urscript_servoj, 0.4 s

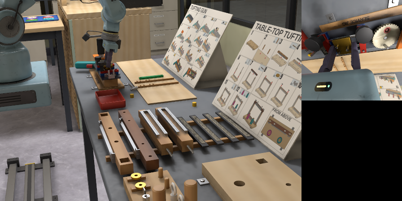R joints -28 40 -4 121 6 36 2, 414 183 837, -21 1 -98, 1 100 1, 39. Torso joints 523. Base. Camera 177 -1373 1218, 24 91 -33, 96 -27 -4
servoj([-0.4846, 0.7055, -0.0684, 2.1057, 0.1128, 0.6221, 0.0268])
rq_move(116)
set_torso([0.523])
set_base([0.000, 0.000, 0.0000])

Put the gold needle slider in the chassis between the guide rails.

servoj([-0.4827, 0.7221, -0.0662, 2.1122, 0.1311, 0.5812, 0.0375])
rq_move(151)
